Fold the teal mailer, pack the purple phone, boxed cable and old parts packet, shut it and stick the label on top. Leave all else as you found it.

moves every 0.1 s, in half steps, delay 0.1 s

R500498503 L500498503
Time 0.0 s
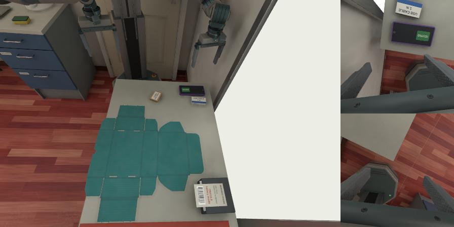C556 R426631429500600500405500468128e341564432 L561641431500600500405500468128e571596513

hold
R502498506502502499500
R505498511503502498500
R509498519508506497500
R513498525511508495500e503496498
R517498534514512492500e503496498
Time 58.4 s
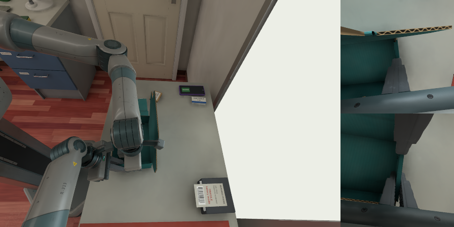C556 R469672294546588506513500401009e446587209 L481659295499600501515501401000e456595375

hold
hold
hold
hold
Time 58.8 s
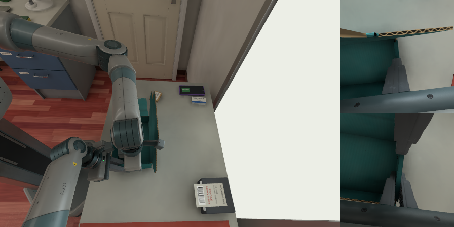C556 R469673294546588506513500401009e446587209 L481659295499600501515501401000e456595375

L498506501496504505500
L495466514496506505500
L485452548e503474562
L473448589496504501500
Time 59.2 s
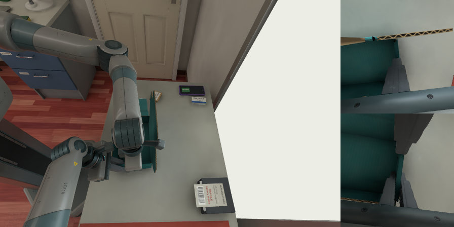C556 R469673294545589506513500401009e447587210 L481656297497600500513500401000e456593378

L459466621496502498500
L456484636496500498500
L458496639496500498500
L460500638496500498500
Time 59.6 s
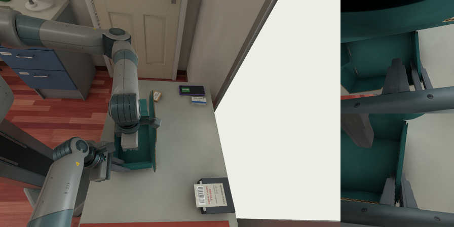C556 R469673294545589506513500401009e447587210 L475652318499600498513498401000e454592401

L460502638
L458502639497502500500e446500640
L458502639497502500500
L458502637497500500500
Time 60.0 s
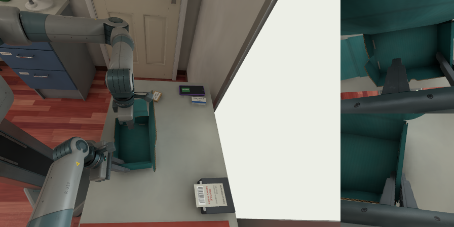C556 R469673294545589506513500401009e447587210 L469652338500600495512495401000e445593426

L459514631496500498500
L460532618496500498500
L469568580494500499500
L479596532493500500500
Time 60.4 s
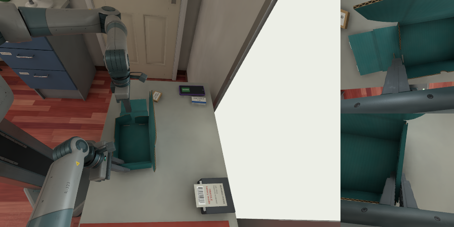C556 R469673294545589506513500401009e447587210 L462657361502600492512492401000e432596446

L493588473
L503556433
L508522415
L509504427e542508439
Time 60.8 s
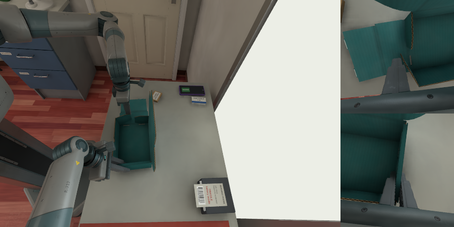C556 R469673294545589506513500401009e447587210 L462668354501599490512490401000e434604441

L503496483497500500500
L497492544494500499500
L494488591492500499500
L494484608492500499500
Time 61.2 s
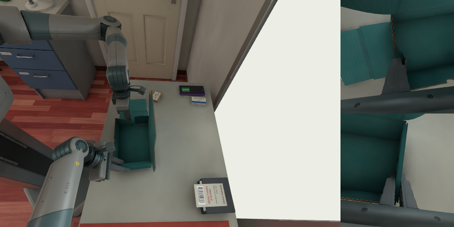C556 R469673294545589506513500401009e447587210 L462668354501599489512489401000e431603444

L500478609490500497500
L502476608492500499500
L503474606490500500500
L503476599492500499500
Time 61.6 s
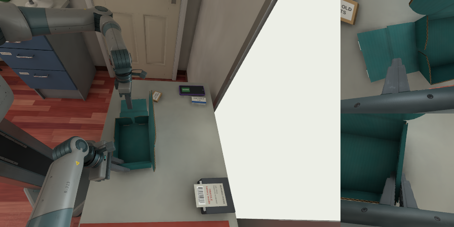C556 R469673294545589506513500401009e447587210 L463665372502599483512483402000e418599459

L502482570
L500490537497500500500
hold
hold
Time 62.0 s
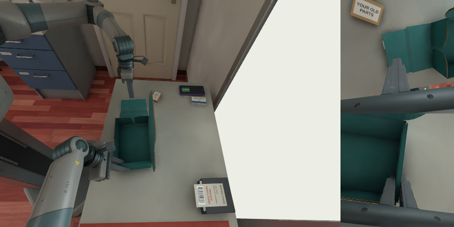C556 R469673294545589506513499401009e447587210 L463662384503598479512479403000e410597466

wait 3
L499498498
L500498497
hold
hold
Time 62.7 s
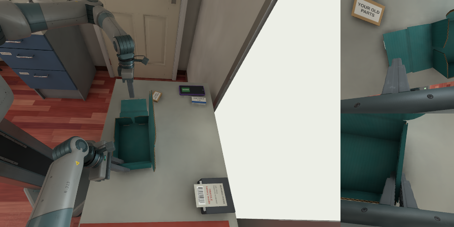C556 R469673294546589506513500401009e447587210 L463662383502598479512479403000e411597465

hold
L494506529497498500500e476492518
L492516557494498499500
L492536567489498498500
L494554549483500497500
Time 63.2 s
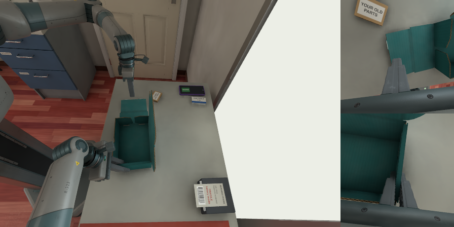C556 R469673294546589506513500401009e447587210 L463663389503597478513477403000e404595470

L497568517480500497500
L501568492480500497500
L502550476482500496500
L503522473482500496500
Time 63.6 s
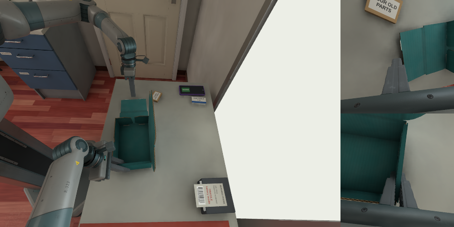C556 R469673294546589506513499401009e447587210 L463674392504594467512467406000e398600472

L502484472475500496500
L502452472466498495500
L503428463461500494500
L503420456458500493510
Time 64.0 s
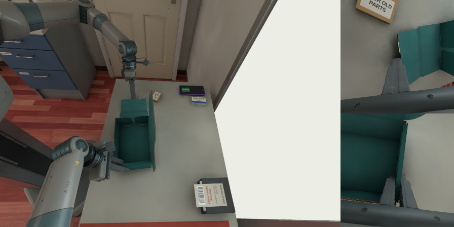C556 R469673294546589506513499401009e447587210 L463670387507587450512450414000e394600474

L507426445459500495500
L507440435461500494522
L510456419463498493500e505518494
L509468404464496491526e513526488
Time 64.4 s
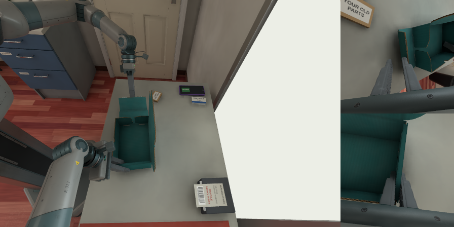C556 R469673294546589506513499401009e447587210 L464661379509575434510434426031e392601475

L510478391471494491500e525534480
L509488387480492490506e536538471
L508496385493492490500e550530466
L504502390503490490500
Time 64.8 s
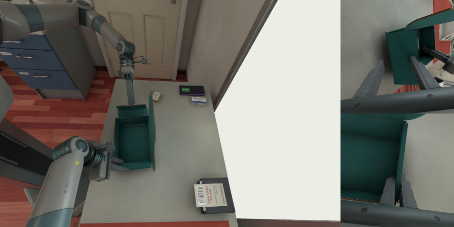C556 R469674294546589506514499401009e447587210 L466657362515563424508422438063e396606471

L500504411516488491500
L496506436527486490500
L494508465537488493500
L495512484544490495493
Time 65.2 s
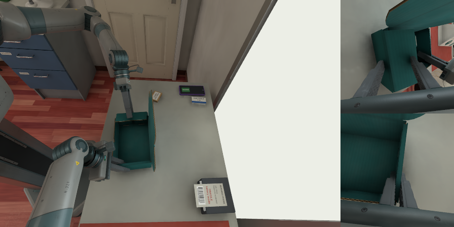C556 R469674294546589506514500401009e447587210 L466658347524571433509430429064e406607465

L496514495548492498500
L496516498548494498494
L494518499549494496500
L493520500548494495495
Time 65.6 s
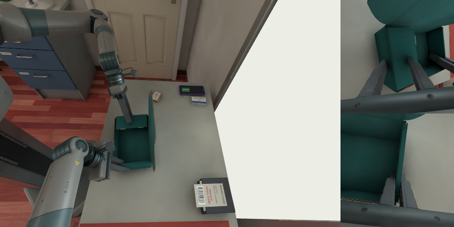C556 R469674294546589506514500401009e447587210 L466661347528584453511448415052e418607456

L491524501547494490500
L489528505546494489491e569502425
L487534509544494483500e561508424
L484538512544494478490
